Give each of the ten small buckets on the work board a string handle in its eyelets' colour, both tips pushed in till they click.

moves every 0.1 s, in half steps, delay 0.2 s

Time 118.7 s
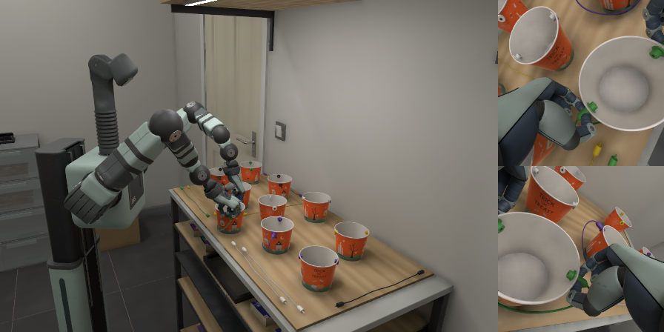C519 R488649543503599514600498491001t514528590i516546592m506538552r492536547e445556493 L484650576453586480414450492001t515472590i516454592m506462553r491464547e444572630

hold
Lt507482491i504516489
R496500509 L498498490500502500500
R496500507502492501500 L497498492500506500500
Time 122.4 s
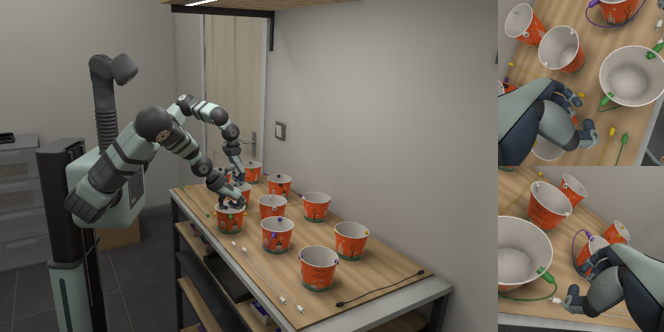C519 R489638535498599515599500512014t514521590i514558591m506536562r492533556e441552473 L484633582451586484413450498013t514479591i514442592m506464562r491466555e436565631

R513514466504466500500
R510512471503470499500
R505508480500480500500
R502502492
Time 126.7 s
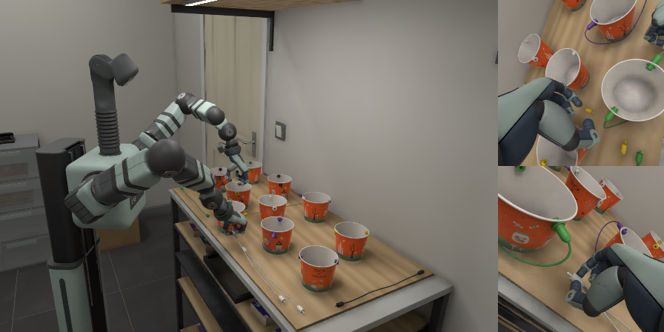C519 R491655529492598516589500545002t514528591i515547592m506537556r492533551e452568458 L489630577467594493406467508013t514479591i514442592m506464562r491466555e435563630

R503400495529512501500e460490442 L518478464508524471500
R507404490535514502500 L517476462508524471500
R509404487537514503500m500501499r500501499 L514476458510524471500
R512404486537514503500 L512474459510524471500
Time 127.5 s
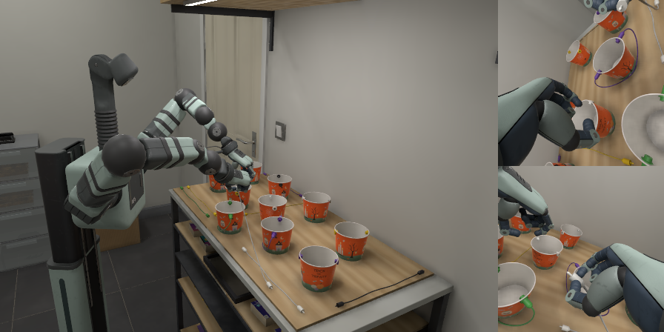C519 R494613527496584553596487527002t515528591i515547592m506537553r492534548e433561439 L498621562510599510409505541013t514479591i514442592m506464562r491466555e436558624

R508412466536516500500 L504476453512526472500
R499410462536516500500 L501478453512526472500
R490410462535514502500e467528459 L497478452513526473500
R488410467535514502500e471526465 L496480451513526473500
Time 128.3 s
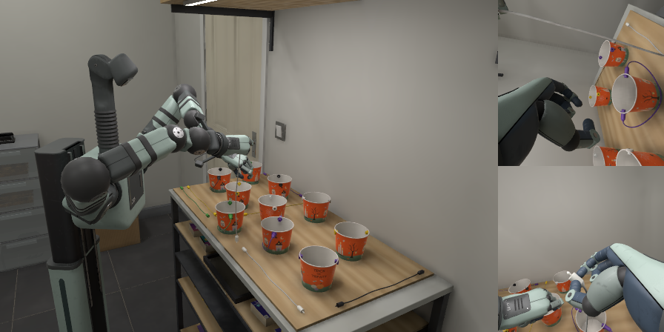C519 R495573514510546588599483498002t515528591i515547592m506537553r492535547e419568422 L501611541552584516438525574013t514479591i514442592m506464562r491466555e437552613

R497410465535514502500 L487490446513526473500e514500471
R508418457538514501500 L485494445513526475500e513500469
R519426449538516501500 L483498445513526475500e514500467
R528444436536516500500 L481500444513526473500e514502467
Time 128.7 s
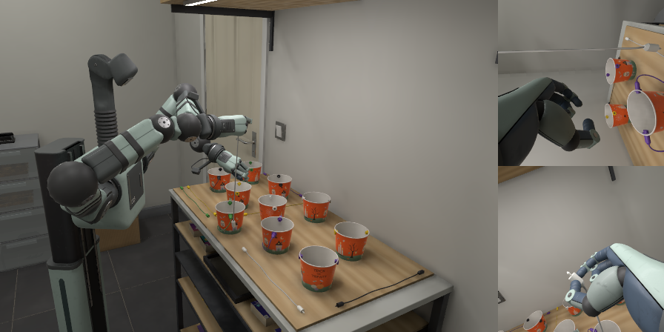C519 R495554507519522596598487483002t515528591i515547592m506537552r492535547e414570419 L499609530570571512458527587013t514479591i514442592m506464562r491466555e439551606

R532460427536514500500 L480500443513526473500e515504465
R532476427533514501500 L478502442513526473500e515508465
R530484432529512501500 L478506442513526473500e518510464
R521492450521510502500 L475510443513526473500e521512463
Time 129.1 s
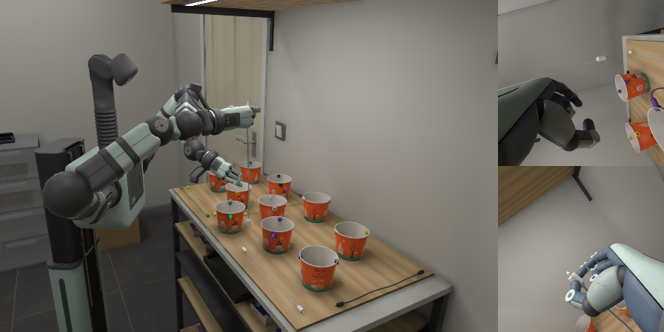C519 R502542492530496595595494470002t515528591i515547592m506537552r492535547e412574416 L496608517583555504480523595013t514479591i514442592m506464562r491466555e442551599

R513494466515506501500 L473510442513526475500
R503498486507504499500 L473514442511526474500
L472516441512526472500
L472520441512526472500
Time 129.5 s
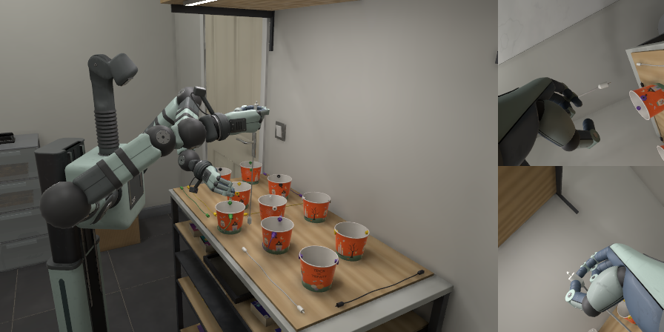C519 R506540482536483592593500464002t515528591i515547592m506537552r492535547e412579414 L492610503592539492503515599013t514479591i514442592m506464562r491466555e445552591

R498498504 L471518443511524474500
L474518453508520479500
L480512465508516484500e511516474
L488506483504510491500e508512488
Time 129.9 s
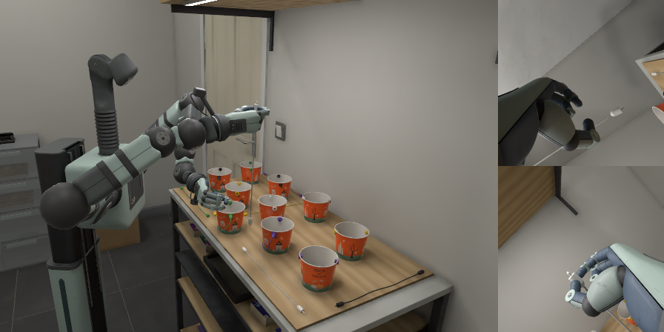C519 R506540482536483592593500463002t515528591i515547592m506537552r492535547e412579414 L487614490595522478522504597013t514479591i514442592m506464562r491466555e448556582

hold
hold
hold
L497498501
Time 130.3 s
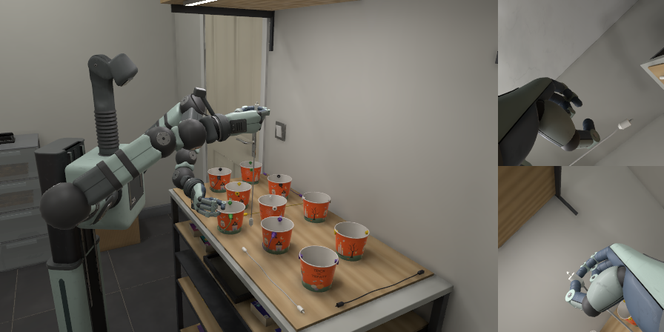C519 R507540482536483592593500463002t515528591i515547592m506537552r492535547e412579414 L485615486595518473528500596013t514479591i514442592m506464562r491466555e450558579

hold
hold
R497498505
hold
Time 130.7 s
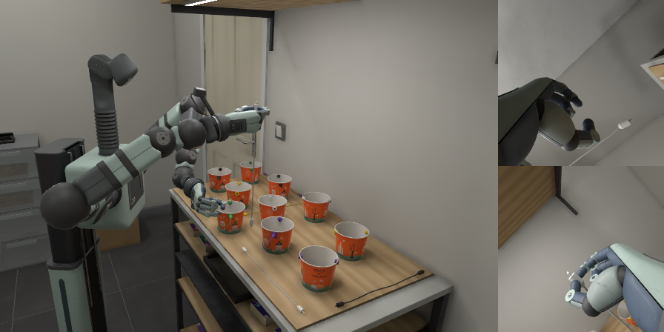C519 R506540482536483592593500463002t515528591i515547592m506537552r492535547e412579414 L485615486595518473528500596013t514479591i514442592m506464562r491466555e450557579

hold
hold
L523506498
R496498503 L549514496
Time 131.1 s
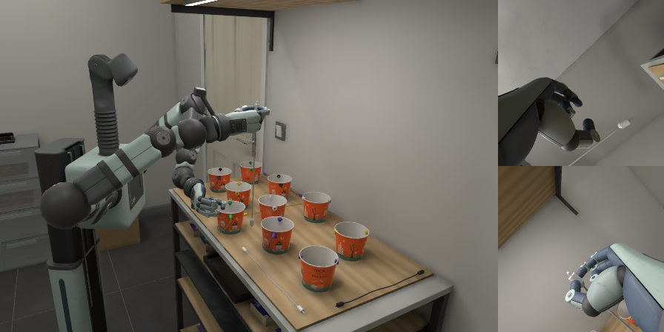C519 R506540482536483592593500463002t515528591i515547592m506537552r492535547e412579414 L485615486595518473528500596013t514479591i514442592m506464562r491466555e450557579

L561518495
L554516496499502497500
L532510498
hold
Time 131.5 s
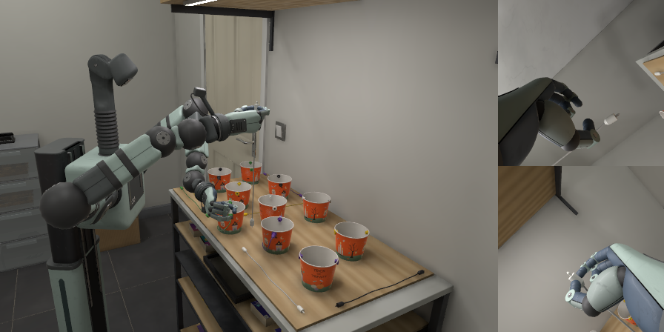C519 R507540482536483592593500463002t515528591i515547592m506537552r492535547e412579414 L495618485595518473528500596013t514479591i514442592m506464562r491466555e452561578

L496498503500500500500
hold
hold
hold
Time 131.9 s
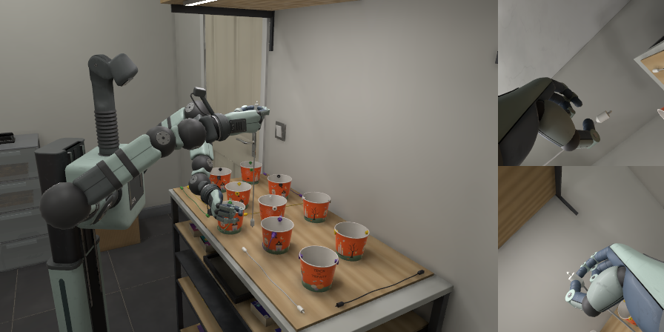C519 R506540482536483592593500463002t515528591i516547592m506537552r492535547e412579414 L498619485594517472529500596013t514479591i514442592m506464562r491466555e454563577

hold
L498498504
R498498504 L499498506
hold
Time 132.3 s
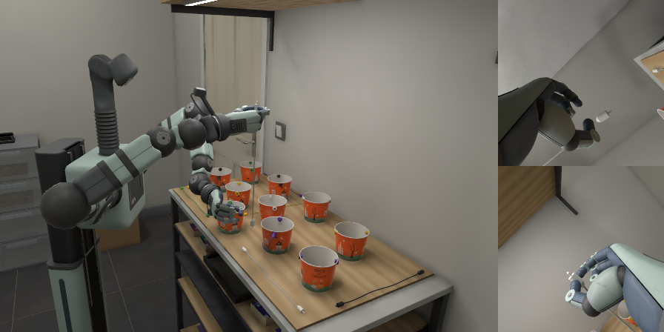C519 R506540482536483592593500463002t515528591i516547592m506537552r492535547e412579414 L498619485594517472528500596013t514479591i514442592m506464562r491466555e454563577

hold
hold
L517504493504500493500e510516489
L535508484505500487500
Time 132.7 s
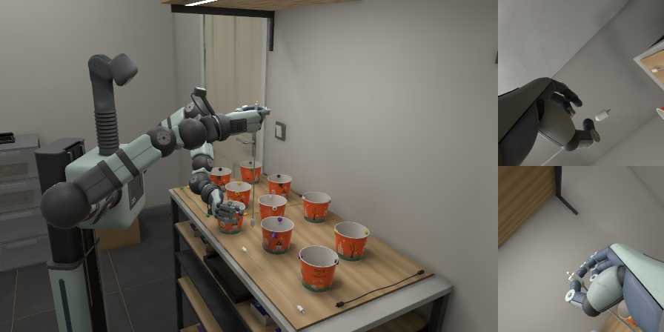C519 R507540482536483592593500463002t515528591i516547592m506537552r492535547e412579414 L498619485594517472528500596013t514479591i514442592m506464562r491466555e454563578

R498500504 L540508482504500488500
L536504487502500492500
L521502495
L504498500
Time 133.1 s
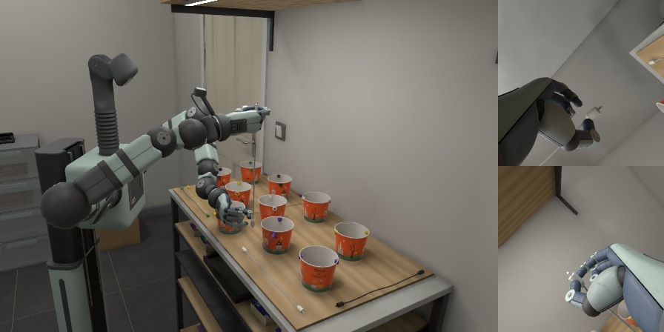C519 R507541482536483592593500463002t515528591i516547592m506537552r492535547e412579414 L505621482595511472528495596013t514479591i514442592m506464562r491466555e456566574

hold
hold
hold
hold
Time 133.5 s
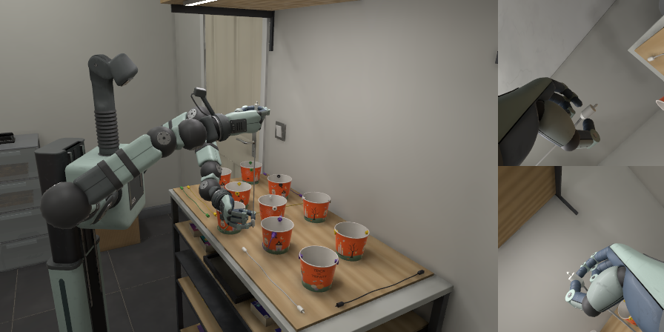C519 R506540482536483592593500463002t515528591i516547592m506537552r492535547e412579414 L507621481596510472528495596013t514479591i514442592m506464562r491466555e456567573

L497502505
R496498503 L496504507
L496502507
hold
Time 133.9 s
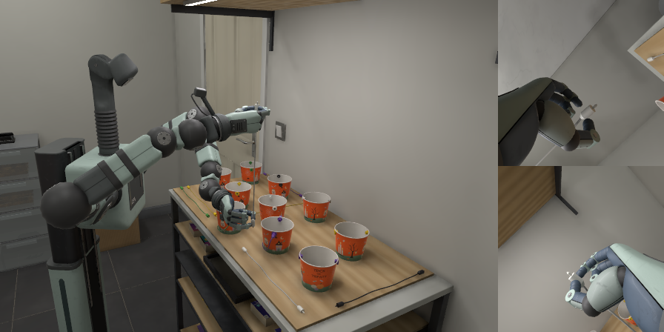C519 R507540482536483592593500463002t515528591i516547592m506537552r492535547e412579414 L507621482596510472528495596013t514479591i514442592m506464562r491466555e456567573

hold
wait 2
L500498500
L501498498t500499500i500502500
Lt501496500i501505500
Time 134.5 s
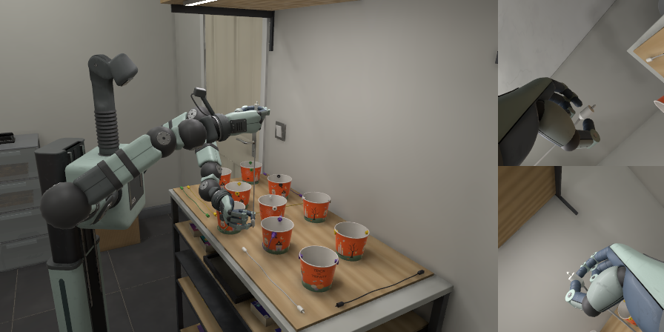C519 R507540482536483592593500463002t515528591i516547592m506537552r492535547e412579414 L507621482596510472528495596013t514479591i514442592m506464562r491466555e456567573

L499498502
Lt500496500i500505500
Li501505500
Lt500498500i501505500
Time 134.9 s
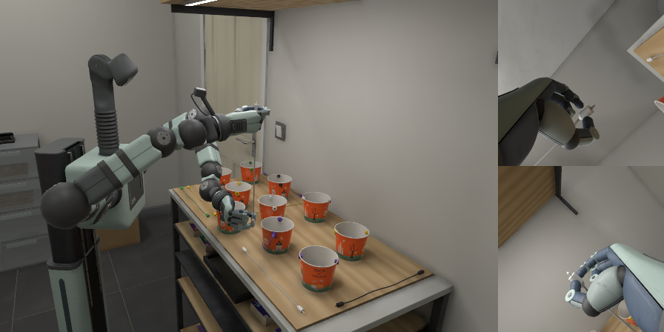C519 R507540482536483592593500463002t515528591i516547592m506537552r492535547e412579414 L507621481596510472528495596008t515476591i515447592m506464562r491466555e456567573

Lt500498500i501505500
Lt500497500i500505500
Lt500501500i500501500
Lt500497498i500504497m500500499r500500499
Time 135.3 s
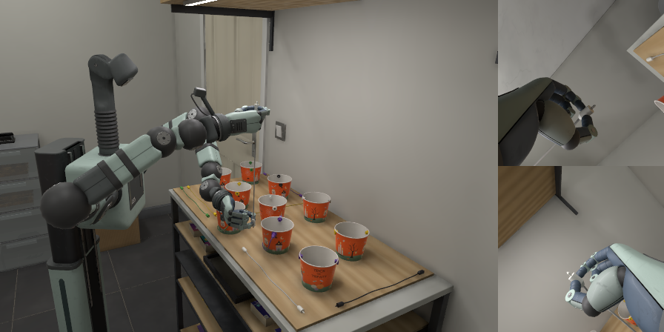C519 R507540482536483592593500463002t515528591i516547592m506537552r492535547e412579414 L507621481596510472528495596003t515474591i516452592m506464562r491466555e456567573

Lt501492495i502507494m500500497r500500497
Lt501489494i502509494
Lm500500497
Lt501489495i501511494m500500497r500500498
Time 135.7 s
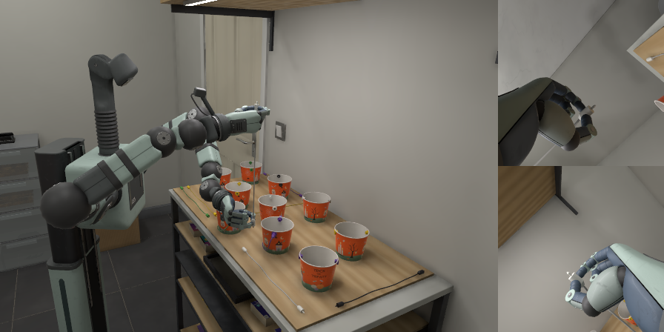C519 R507540482536483592593500463002t515528591i516547592m506537552r492535547e412579414 L507621481596510472528495596002t515473590i516453591m506464561r491466554e456567573

Lr500500498
Lm500500497r500500498
Lr500500498
hold
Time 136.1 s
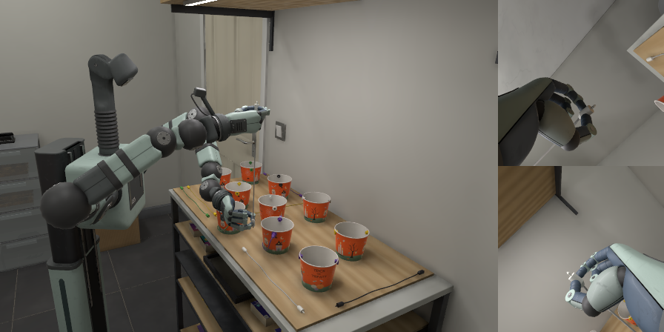C519 R507540482536483592593500463002t515528591i516547592m506537552r492535547e412579414 L507621481596510472528495596001t515472590i517454592m506464557r491466551e456567573

Lm500500498r500499498
R498500504t501514493i502488493r499501500 L496498504t501488494i500512492m500499498r500499498
R499514511492498503500t502517490i503485490 L488488514496496507500t502485492i501515490
R504534520484496505500 L479476528491492513500t502484491m500499499r500499499
R505550530477494506500t502517490i503483489 L469466543485488521500t502483491i502516489r500499499
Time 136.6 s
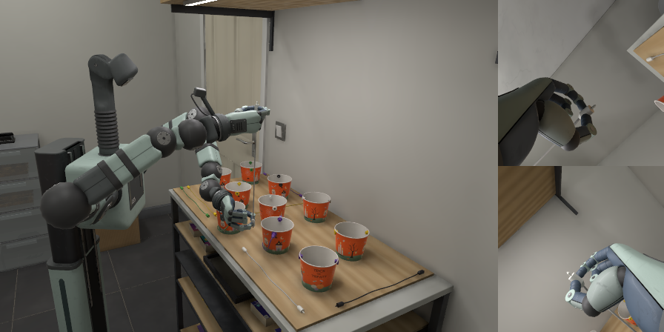C519 R507541482536483592593500463002t515528591i516547592m506537552r492536547e412579414 L507621482596510472528495596001t515472590i518454592m506463554r491465548e456567573

R507562535472494506500 L467462553482486527500
R506566537470492505500 L469460558482484527500e488478563
R507566535471492504500 L472464560482480527500
R505564534472492502500 L478468561482478527500
